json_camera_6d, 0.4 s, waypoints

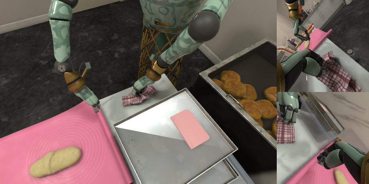R -169 63 633, 4 55 83, 67 61 -43, 0, tips 12 35 103, 19 42 105, 3 40 104. L 8 3 719, -1 54 84, 87 -41 27, 1, tips 14 -36 102, 17 -50 104, 4 -49 104. Camera 1355, -1 -53 -85
{"right": {"position": [-0.169, 0.063, 0.633], "rotation": [0.744, -0.572, 0.345, 0.667, 0.608, -0.431], "gripper": 0.000, "thumb": [0.012, 0.035, 0.103], "index": [0.019, 0.042, 0.105], "middle": [0.003, 0.040, 0.104]}, "left": {"position": [0.008, 0.003, 0.719], "rotation": [-0.487, -0.737, 0.468, 0.873, -0.406, 0.271], "gripper": 0.001, "thumb": [0.014, -0.036, 0.102], "index": [0.017, -0.050, 0.104], "middle": [0.004, -0.049, 0.104]}}

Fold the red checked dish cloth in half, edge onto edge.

{"right": {"position": [-0.169, 0.063, 0.633], "rotation": [0.747, -0.567, 0.348, 0.664, 0.611, -0.430], "gripper": 0.000, "thumb": [0.012, 0.036, 0.102], "index": [0.018, 0.039, 0.104], "middle": [0.003, 0.041, 0.104]}, "left": {"position": [0.017, -0.035, 0.666], "rotation": [-0.452, -0.756, 0.474, 0.886, -0.444, 0.137], "gripper": 0.000, "thumb": [0.014, -0.046, 0.098], "index": [0.017, -0.043, 0.102], "middle": [0.004, -0.046, 0.103]}}
